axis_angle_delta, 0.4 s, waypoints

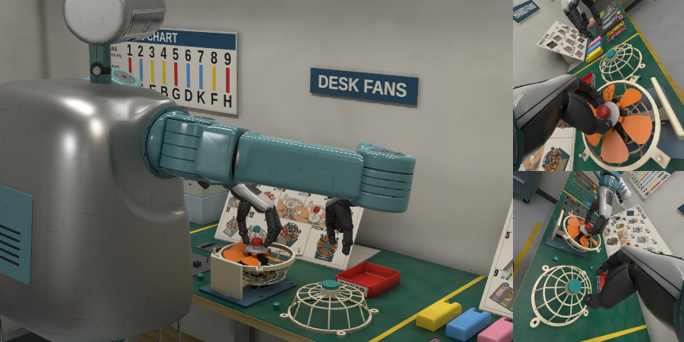R 472 -237 967, 0 -1 -100, 48 88 0, 31, tips 15 15 124, 15 79 126, 6 44 74. L 490 10 914, 0 0 -100, -42 91 1, 35, tips 15 -22 125, 24 -72 126, 7 -72 126. Base. Camera -754 -1112 1478, 72 65 -23, 67 -74 1

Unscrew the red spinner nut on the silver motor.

right position: 0.0 0.0 0.0; gripper: 3.1; thumb: -0.1 0.0 0.0; index: 0.1 0.0 0.0; middle: 0.0 0.0 0.0
left position: 0.1 -0.2 0.0; rotation: 0.00 0.00 -1.00 27.2; gripper: 3.5; thumb: 0.0 0.0 0.0; index: 0.0 0.0 -0.1; middle: 0.0 0.0 0.0
base: 0.0 0.0 0.0
